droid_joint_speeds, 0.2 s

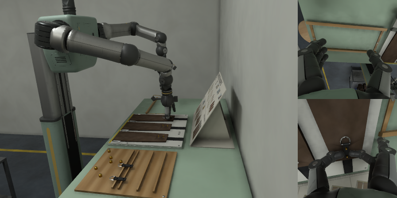R joints 74 -6 -102 58 -65 -5 65, 527 115 16, 1 14 -99, 1 99 14, 10, tips 0 -17 129, 23 80 145, 0 12 131, -23 86 142. L joints 101 68 -115 110 -74 -1 -140, 456 391 144, 0 -1 -100, -1 -100 1, 105, tips 0 62 145, 23 -60 147, 0 -61 146, -23 -61 146. Torso joints 858. Base. Camera 718 -1165 505, -22 94 -28, 98 21 -6

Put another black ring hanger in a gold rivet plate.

[0.00, 0.00, 0.00, 0.00, 0.00, 0.00, 0.00, 0.81, 0.000, -0.020, 0.000, 0.000, 0.056, -0.038, 0.000, 0.029, 0.000, 0.000, 0.024, -0.019, 0.00, 0.00, 0.00, 0.00, 0.00, 0.00, 0.00, 0.16, 0.000, 0.000, 0.000, 0.000, 0.000, 0.000, 0.000, 0.000, 0.000, 0.000, 0.000, 0.000, 0.000, 0.000, 0.000, 0.00]
